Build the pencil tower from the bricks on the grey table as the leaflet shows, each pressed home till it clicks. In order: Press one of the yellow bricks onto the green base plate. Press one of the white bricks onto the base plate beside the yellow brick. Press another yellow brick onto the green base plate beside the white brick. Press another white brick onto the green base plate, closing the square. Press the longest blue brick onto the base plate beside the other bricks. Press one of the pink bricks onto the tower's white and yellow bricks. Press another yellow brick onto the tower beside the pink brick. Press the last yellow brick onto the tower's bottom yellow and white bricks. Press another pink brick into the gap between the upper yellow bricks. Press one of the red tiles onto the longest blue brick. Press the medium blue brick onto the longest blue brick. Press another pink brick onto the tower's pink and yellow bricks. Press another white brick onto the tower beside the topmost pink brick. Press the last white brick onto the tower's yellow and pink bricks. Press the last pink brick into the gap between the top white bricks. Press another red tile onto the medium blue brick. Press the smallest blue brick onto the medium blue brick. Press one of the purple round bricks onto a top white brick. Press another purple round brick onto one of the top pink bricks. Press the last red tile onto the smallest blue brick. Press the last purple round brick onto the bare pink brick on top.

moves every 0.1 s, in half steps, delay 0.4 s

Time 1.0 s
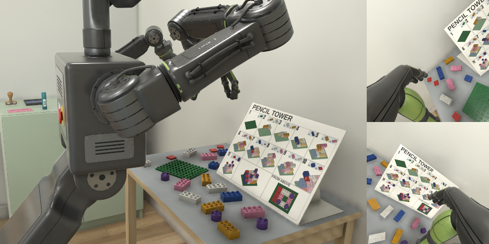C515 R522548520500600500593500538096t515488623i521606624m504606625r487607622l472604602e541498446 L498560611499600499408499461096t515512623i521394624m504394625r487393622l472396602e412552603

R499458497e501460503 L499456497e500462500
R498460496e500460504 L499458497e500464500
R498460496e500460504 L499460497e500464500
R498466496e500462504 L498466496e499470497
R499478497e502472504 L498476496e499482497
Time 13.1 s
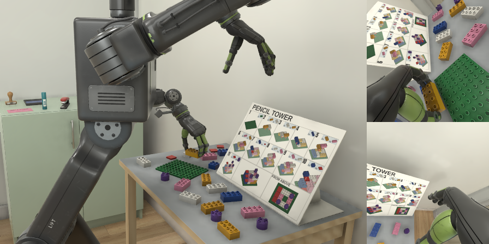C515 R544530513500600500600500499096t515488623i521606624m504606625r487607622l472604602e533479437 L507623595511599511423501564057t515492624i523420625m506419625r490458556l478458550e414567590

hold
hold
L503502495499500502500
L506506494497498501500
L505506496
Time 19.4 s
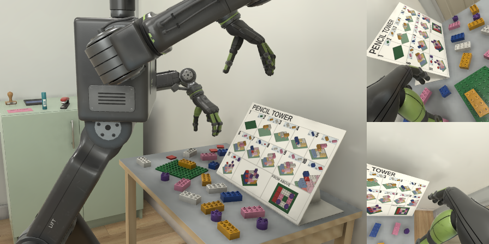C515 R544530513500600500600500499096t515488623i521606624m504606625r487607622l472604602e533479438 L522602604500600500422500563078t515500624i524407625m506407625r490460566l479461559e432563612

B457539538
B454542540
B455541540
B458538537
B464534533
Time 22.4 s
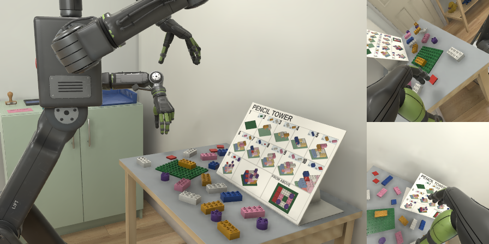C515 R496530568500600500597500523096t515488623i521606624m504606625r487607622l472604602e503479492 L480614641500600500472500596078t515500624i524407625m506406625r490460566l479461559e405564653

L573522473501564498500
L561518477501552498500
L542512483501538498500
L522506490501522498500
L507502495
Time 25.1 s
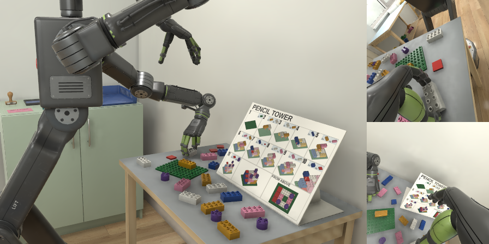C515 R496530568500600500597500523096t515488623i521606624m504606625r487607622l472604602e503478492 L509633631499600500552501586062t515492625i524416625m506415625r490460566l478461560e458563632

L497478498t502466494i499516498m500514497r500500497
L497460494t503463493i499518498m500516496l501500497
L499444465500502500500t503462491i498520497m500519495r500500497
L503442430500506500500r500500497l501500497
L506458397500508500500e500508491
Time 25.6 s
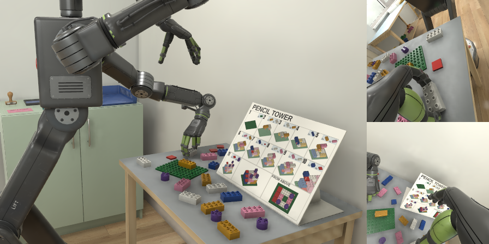C515 R496530568500600500597500523096t515488623i521606624m504606625r487607622l472604602e503478492 L509632631499600500552501585058t515491625i524417625m506417625r490460565l479461559e457563633

L507480375500510500500r500500497l500500498e511510476
L506490368500512500500l500500498
L507492371500510500500r499499497l500500498
L506496388500508500500
L505500411498508499500l500499499
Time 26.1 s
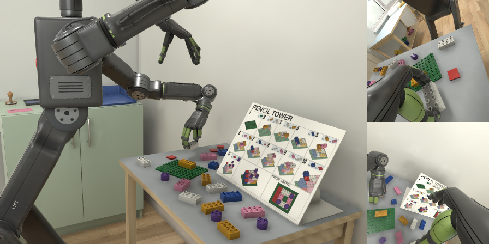C515 R496530568500600500597500523096t515488623i521606624m504606625r487607622l472604602e503478492 L510621615500600500556500583057t515490624i524418625m506417625r491460560l480461555e455565633

L502512444
L501518470r500499499l500499499
L498514487500502500500
hold
Lr500498499l500499499
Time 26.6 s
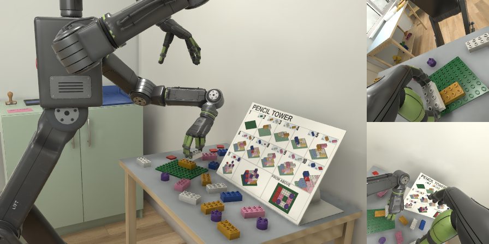C515 R496530568500600500597500523096t515488623i521606624m504606625r487607622l472604602e503478492 L512621585500600500563500578057t515490624i523418625m506417625r490459557l479460552e460569621

hold
hold
hold
L499498502
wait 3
L500510496
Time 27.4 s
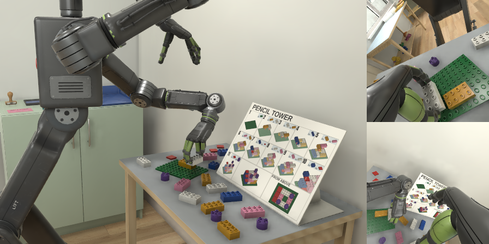C515 R496530568500600500597500523096t515488623i521606624m504606625r487607622l472604602e503478492 L512623584500600500563500577057t515490624i523418625m506417625r490457556l478459551e460570619

L501522494499500502500
L499526495
L497520498
L496514500
L497510501500500500500
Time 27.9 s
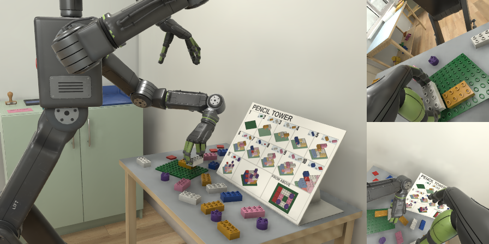C515 R496530568500600500597500523096t515488623i521606624m504606625r487607622l472604602e503478492 L512627583499600499563501577057t515490624i523418625m506417625r490457556l478459551e461570618

hold
hold
hold
L498502499
L498506499502500501500
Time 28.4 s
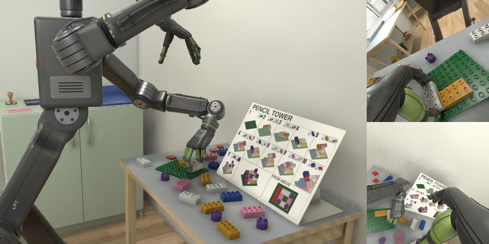C515 R496530568500600500597500523096t515488623i521606624m504606625r487607622l472604602e503478492 L512630583499600499563501577057t515490624i523418625m506417625r490457556l478459551e461570617

L497514498
L496520500502500501500
L495528501
L495532501
L495528501
hold
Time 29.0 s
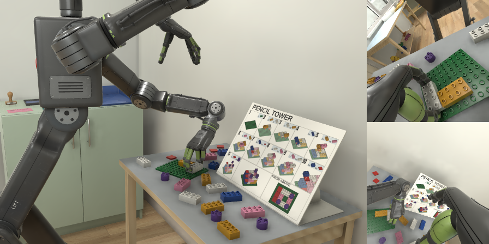C515 R495530568500600500597500523096t515488623i521606624m504606625r487607622l472604602e503478492 L512631583499600500563501577057t515490624i523418625m506418625r490457556l478459551e462570616

hold
L496514500t501480498i499510499m500509499
L498502499500500500500t499500500i500501500m500501500
L498500499t500502500i500498500m500498500
L498498499t500504500i500496500m500496500
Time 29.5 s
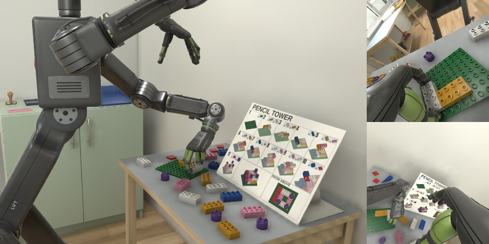C515 R495530568501600500597500523096t515488623i521606624m504606625r487607622l472604602e503479492 L512632583499600500564501577057t515491624i524418625m507418624r490457556l478459551e462570615

Lt500510499i500490500m500490500r500501502l500501501
L496492500t500509500i500488500m500488500r500504504l501503503
L496478500t500505500i500494500m500494500r500501505l501502505
L499464495500494500500t500497500i500502500m500501500r500501503
L511458472498476499500t500496500r500499504
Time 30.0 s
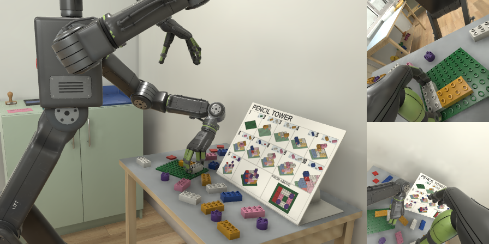C515 R496530568500600500597500523096t515488623i521606624m504606625r487607622l472604602e503479492 L512632583499600500564501577074t516499624i524410625m507410625r490458557l478459552e462571616

L523460448499456497500r500500504l500499503
L530470432501442498500
L531480426500436500500l500500502
L528488431500440500500t500499500r500501501l500500501
L524494442500450500500r500501501
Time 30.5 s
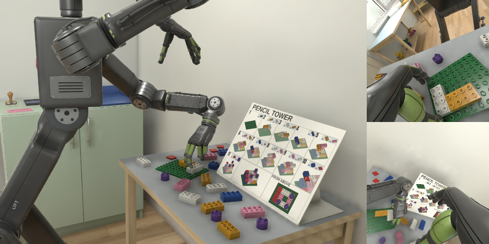C515 R496530568500600500597500523096t515488623i521606624m504606625r487607622l472604602e503478492 L516623576500600500545500590074t515498624i524409625m507409625r490459564l478460557e460571617

L516506463501464498500l501500501
L506518481501478498500r500500501
L501514494
L499504497498498499500
hold
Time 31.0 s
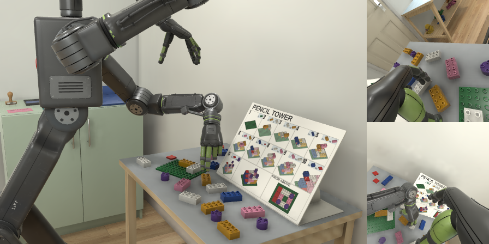C515 R496530568500600500597500523096t515488623i521606624m504606625r487607622l472604602e503478492 L522623562500600501501499600073t516497624i524409625m507409625r490460565l479461559e457576611

hold
L496516500500500500500
L493532501t499498500i500501500m500502500
L494536499
L498532499t500493500i500506500m500505500
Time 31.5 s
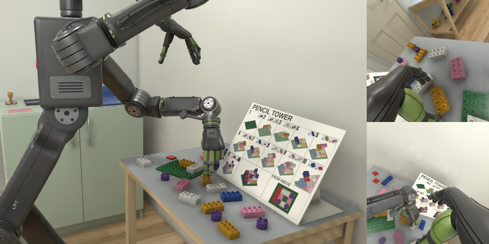C515 R496530568500600500597500523096t515488623i521606624m504606625r487607622l472604602e503478492 L522624561500600500499500600073t516497624i524409625m507409625r490460566l479461559e456577611

L498524499t500493500i500506500m500505500
L498514499t500493500i500506500m500505500
Lt500499500i500506500m500505500
Li500501501m500505501
Lt501486500i499506500m500505500r500500499l500500499
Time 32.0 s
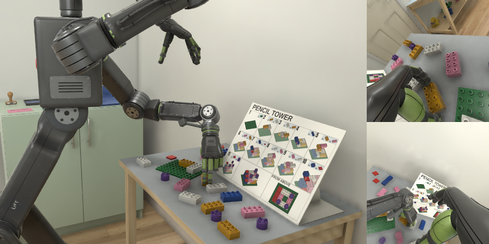C515 R496530568500600500597500523096t515488623i521606624m504606625r487607622l472604602e503478492 L522633561500600500499500600062t515491624i524415625m507414625r490460566l479461559e455579609

Lt502471496i499512499m499510498r500500497l500500497
L497498501t503461492i499518498m499515497
L497482501m499516497r500500497l501500497
L495464501500496500500t503462491i499520497m500518496r500500497
L484446512500482500500r500500497l500500498
L467442522500464500500r500500497l500500498
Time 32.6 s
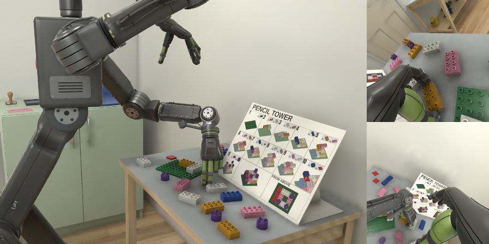C515 R496530568500600500597500523096t515488623i521606624m504606625r487607622l472604602e503478492 L522633561500600500499500600057t515489624i524417625m506416625r490460563l479460557e455579609

L453458533500448500500
L445480540499438502500i498520497r500499497l500499498
L441490542499432502500
L444492542499434502500
L453496533500444500500r499499499l500499498
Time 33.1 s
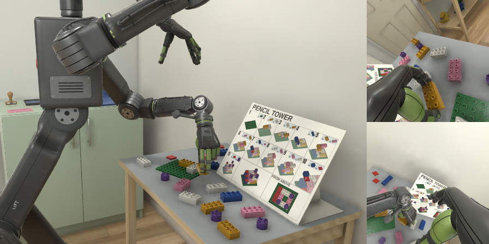C515 R496530568500600500597500523096t515488623i521606624m504606625r487607622l472604602e503478492 L514621567500600500469500595057t515489624i524417625m507416625r491460559l479460554e445583617

L465502526500456500500
L478512515502470501500
L488520505502482501500r500499499
L496514500500492500500
hold
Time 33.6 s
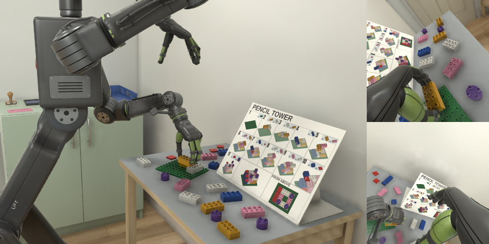C515 R496530568500600500597500523096t515488623i521606624m504606625r487607622l472604602e503479492 L502621576500600500426500568057t515489624i524417625m507416625r490458557l478459551e420589623

L498498499500500500500
hold
L499500497
L499510497
L500518496501500498500
L498522496
L499520497501500498500
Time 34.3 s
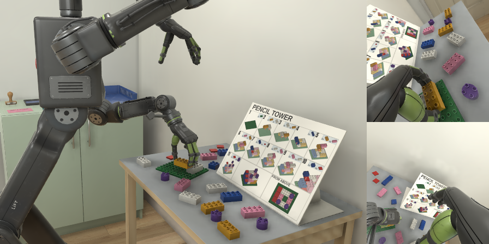C515 R496530568500600500597500523096t515488623i521606624m504606625r487607622l472604602e503479492 L501624577499600500423500563057t515489624i524417625m507416625r490458556l478459551e417590622

L500516500
L500510500
hold
L498500499
hold
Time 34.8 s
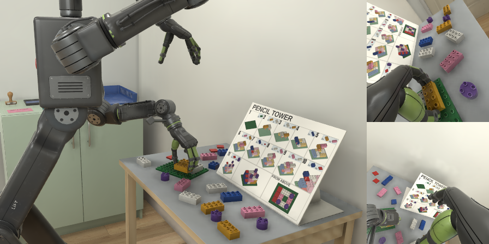C515 R496530568500600500597500523096t515488623i521606624m504606625r487607622l472604602e503479492 L502629577500600500422500563057t515489624i524417625m507416625r490458556l478459551e415590621

hold
L498502499
L497506498502498501500
L496514500
L493524501501500503500
L492532502502502504500
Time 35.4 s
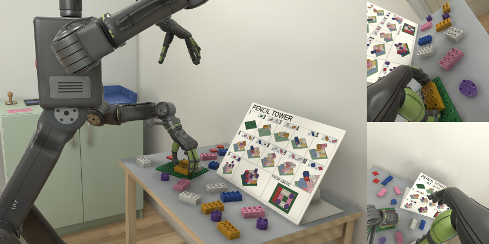C515 R496530568500600500597500523096t515488623i521606624m504606625r487607622l472604602e503479492 L502630577500600500422500563057t515489624i524417625m507416625r490458556l478459551e415590621

L491538504503500506500
L489534503
hold
hold
hold
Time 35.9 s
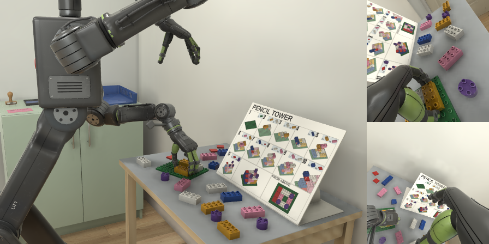C515 R495530567501600500597499523096t515488623i521606624m504606625r487607622l472604602e503479492 L502632577500600501422499563057t515489624i524417625m507417625r490458556l478459551e416590620

Ri501500500r500492501l500499501
Ri502500500m501500500r500462496l502480507
Rm502500500r502438471l505448498
Ri502500500m502500500r502448450l507438471
Rr503476452l505461452
Rr501496474l502488464
Rl500501484
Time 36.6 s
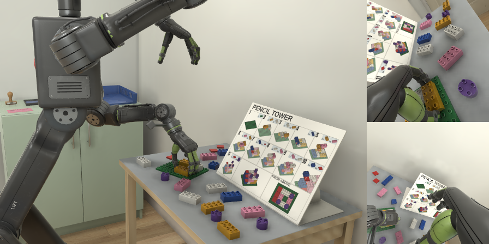C515 R495530567501600500597499523096t515488623i523605624m505606625r487564615l474578609e503479492 L502632577500600501422499562057t514489624i524417625m507417625r490458556l478459551e416590620

Rr500500498
R505508499500496500500t500511501i500485501m500488500r500500499l500500497 L492526502502502504500t501480498i499510500m499509499
R513526494500488500500t500512501 L496510500502502501500t500499500i500501500m500501500
R524550486500474500500t500514501i500488500m500488500 L498502499500500500500t500502500i500498500m500498500
R533576478500462500500t500512500i500489500m500488500 L498500499t500504500i500496500m501496500
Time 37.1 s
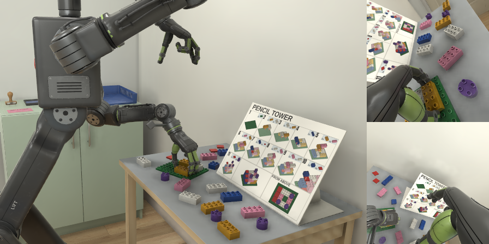C515 R495530567501600500597499523096t515488623i524605624m506606625r490540567l478539562e503479492 L502632577500600501422499562057t514489624i524417625m507417625r490458556l478459551e416590620

R539598472502452501500t500512500i500488500m500488500 L498498499t500511500i500490500m500490500r500501502l500501501
R541610468502446501500t500512500i500490500m500488500e525586415 L498496499t500511500i500489500m500489500r500503503l500502505
R544612467500444500500t500504500m500495500 L498486499t501506500i500495500m499495500r500501506
R546614468501444498500t500503500m500495500 L497472498t501500500r500501504
R546616471503444499500t500503500 L504456514i500502500r500500503l501500502
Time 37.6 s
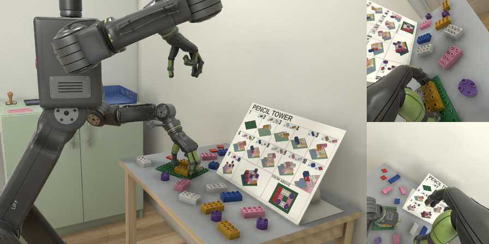C515 R503546564500600500587500549061t515508624i524582626m506586625r490540566l478539560e510492481 L502632577500600501422499563069t514495624i524411625m507411625r490458557l478459551e415590620

R547616469503442499500i500497500r500500499e491568439 L517442539r500500502l501500502
R549614470501444498500t501512498i499493499m500494498r500500497l501501498e491548456 L530438565r500500502
R548612472500446500500t500501500i500501500m500499500r499500500l501500500e497534482 L536442583r500500502l500500502
R544604475500448500500i500503500m500501500r500500501e502518504 L538448586r500500502
R541590477503456499500l500500501e503526511 L533458576r500500502l500500502
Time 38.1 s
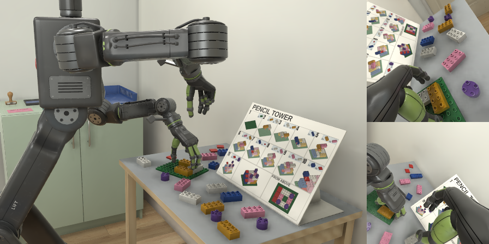C515 R517581555500600500546500589045t515516624i524576626m506577625r490540566l478539560e511513460 L504622582500600501422499563079t515500624i524407625m506406625r490460563l479461557e418589624

R537576480502462497500e499556506 L529462567498500499500
R534576480500462496500e492588502 L528460564
R533584478499458497500e484606507 L529460567
R532582477501458498500e483598518 L530462565
R526564483501466498500e489568528 L523470552
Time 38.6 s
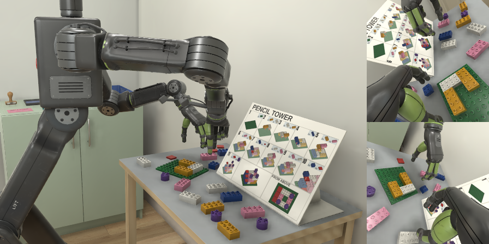C515 R528607549499600499506501600045t515517624i524577625m506577625r490540566l479539560e511523460 L514610603500600500422500563079t515500624i524407625m506406625r490460566l478461559e425581634

R516542488501476498500e494540527 L513480533
R506518494 L504490514
hold
L497498498
hold
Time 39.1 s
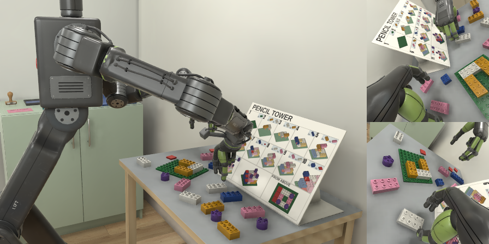C515 R535623545499600500477500597045t515517625i524577625m506577625r490540566l479539560e507544464 L520603616500600500422500563079t515500624i524407625m506406625r490460566l478461560e432575639

hold
hold
R498496499
hold
hold
hold
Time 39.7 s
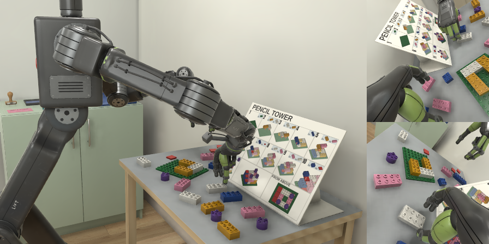C515 R535624545500600500476500597045t515517625i524577625m506577625r490540566l479539560e507544464 L520602617500600500422500563079t515500624i524407625m506406625r490460566l478461560e432574640

R492510498500498500500
R487526499
R488538500
R496538500
R498532499
R498522499
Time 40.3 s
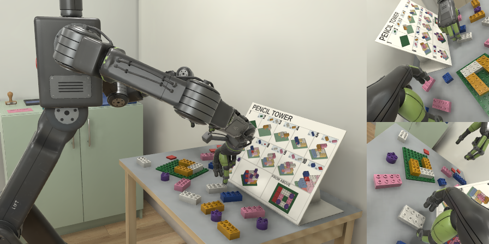C515 R533627545500600500475500597045t515517625i524577625m506577625r490540566l479539560e507546465 L520602617500600500422500563079t515500624i524407625m506406625r490460566l478461560e432574640

R498512499500500500500
hold
hold
L501498498
R498506496
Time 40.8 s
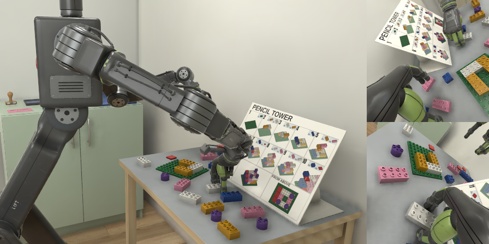C515 R533633545500600500476500597046t516516624i524577625m506577625r490540566l479539560e505551467 L520602617500600500422500563079t515500624i524407625m506406625r490460566l478461560e432574639

R498496496t499501500
R496488495t499506500i500495500m500496500
R497486498i500495500
Rt500505500i500495500m500496500
Rt500505500i500495500m500496500
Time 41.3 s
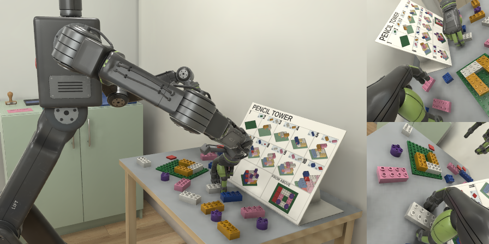C515 R533633545500600500475500597046t515516624i524577625m506577625r490540566l479539560e505551467 L520602617500600500422500563079t515500624i524407625m506406625r490460566l478461560e432574639

R498496499t500504500i500495500m500496500
Rt500504500i500495500m500496500
Rt500505500i500495500m500496500
Rt500500499i500501500m500496500
Rt501507498i499497499m500498499
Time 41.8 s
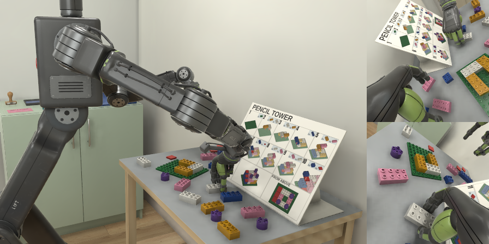C515 R533632545500600500475500597032t515523625i524570625m506571625r490540566l479539560e506550466 L520602617500600500422500563079t515500624i524407625m506406625r490460566l478461560e432574639

Rt502521494i498490497m500493497r500500498l500500498
Rt503533488i498484495m500487494r500500497l501500497
Rt503535486i498482494m499484493r500500497
Rt503533487m499484494r500500497l501501497
Rr500500497
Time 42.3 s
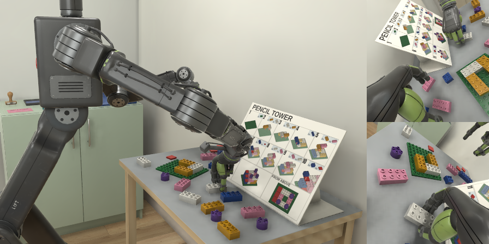C515 R533632545500600500475500597027t515526624i523568625m506568625r490540566l479539559e506550466 L520602617500600500422500563079t515500624i524407625m506406625r490460566l478461560e432574639

Ri498482494r500500497l500500498
Rr500500497l500500498
hold
Rr500501497l500501498
hold
